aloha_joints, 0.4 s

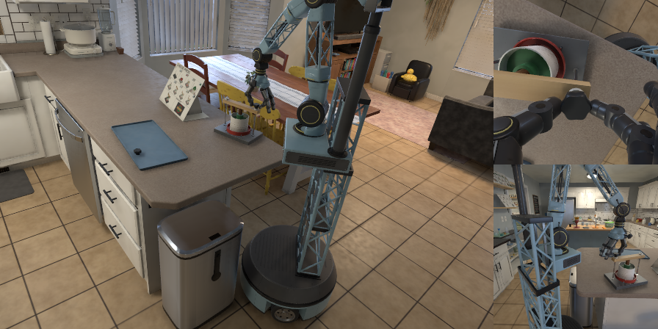R joints 14 4 -30 138 3 39 155, 350 -269 235, 0 0 -100, -93 36 0, 32, tips 0 -29 175, 30 94 176, 0 26 177, -30 95 176. Torso joints 629. Base. Camera 248 1515 923, 6 -85 -52, -99 -13 10
[0.244, 0.068, -0.521, 2.406, 0.055, 0.674, 2.703, 0.21, 0.000, -0.029, 0.175, 0.030, 0.094, 0.176, 0.000, 0.026, 0.177, -0.030, 0.095, 0.176, 0.629, 0.000, 0.000, 0.000]

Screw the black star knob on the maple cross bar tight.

[0.242, 0.056, -0.521, 2.401, 0.046, 0.686, 2.705, 0.28, 0.000, -0.036, 0.175, 0.030, 0.099, 0.174, 0.000, 0.033, 0.178, -0.030, 0.100, 0.174, 0.629, 0.000, 0.000, 0.000]
